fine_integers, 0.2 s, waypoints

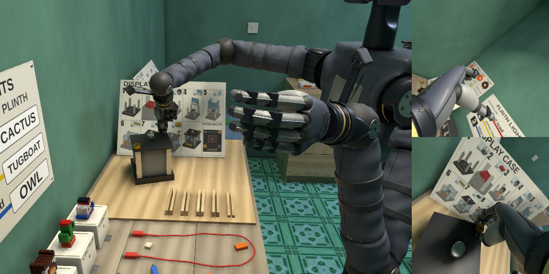R 573 -344 151, 0 -1 -100, -19 -98 1, 14, tips 8 32 123, 25 59 125, 5 64 125, -10 42 56, -22 42 51. L 517 363 481, 95 -28 14, -25 -95 -21, 96, tips 15 12 123, 21 -106 124, 4 -106 125, -13 -107 122, -28 -104 102. Base. Camera 643 765 608, -19 -90 -40, -98 19 3
57255,-34362,15140,31225,-2934,-11,1434,822,3209,12319,2455,5879,12456,516,6408,12544,-990,4249,5601,-2194,4182,5109,51681,36348,48103,19591,-5056,23363,9600,1502,1196,12309,2111,-10566,12424,396,-10620,12530,-1256,-10690,12154,-2815,-10438,10222,0,0,0

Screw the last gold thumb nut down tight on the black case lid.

57139,-34459,15188,31193,-3336,-37,121,2467,5602,11429,2228,5153,12182,502,4798,11840,-999,4269,5573,-2158,4184,5106,51699,36251,48090,19584,-5059,23368,9600,1501,1195,12310,2112,-10562,12425,396,-10616,12531,-1257,-10692,12153,-2815,-10436,10223,-1,4,-1
